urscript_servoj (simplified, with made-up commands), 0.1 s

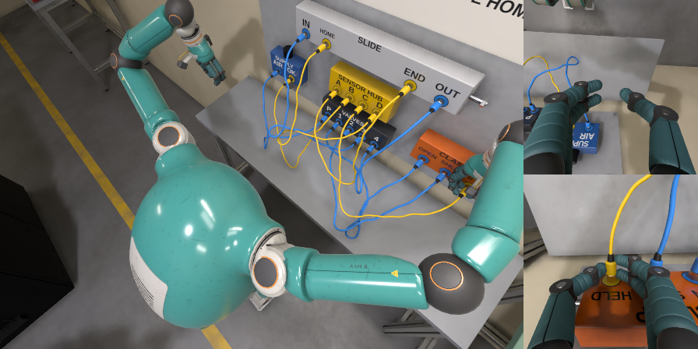R joints -25 129 66 73 113 -95 -77, 537 -436 973, 6 -1 -100, -2 100 -1, 9, tips 0 -13 144, 12 13 147, -12 13 146. L joints 128 108 -47 123 126 -114 -34, 340 329 1057, 13 0 -99, 0 100 0, 25, tips 0 22 145, 12 -20 146, -12 -21 146. Torso joints 324. Base. Camera 11 -368 1675, 26 44 -86, 72 -68 -13
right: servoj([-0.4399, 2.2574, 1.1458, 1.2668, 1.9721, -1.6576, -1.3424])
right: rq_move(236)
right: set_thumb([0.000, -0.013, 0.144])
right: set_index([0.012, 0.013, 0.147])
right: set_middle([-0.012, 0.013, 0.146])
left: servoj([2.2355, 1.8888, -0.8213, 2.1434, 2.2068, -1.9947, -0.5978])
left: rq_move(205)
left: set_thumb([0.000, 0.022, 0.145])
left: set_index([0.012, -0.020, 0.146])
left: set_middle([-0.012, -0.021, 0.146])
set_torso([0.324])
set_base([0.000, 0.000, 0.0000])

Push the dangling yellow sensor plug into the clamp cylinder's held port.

right: servoj([-0.3981, 2.2271, 1.1515, 1.3065, 1.9627, -1.6960, -1.3199])
right: rq_move(231)
right: set_thumb([0.000, -0.015, 0.144])
right: set_index([0.012, 0.015, 0.147])
right: set_middle([-0.012, 0.015, 0.146])
left: servoj([2.2368, 1.8898, -0.8202, 2.1452, 2.2088, -1.9952, -0.5964])
left: set_thumb([0.000, 0.021, 0.145])
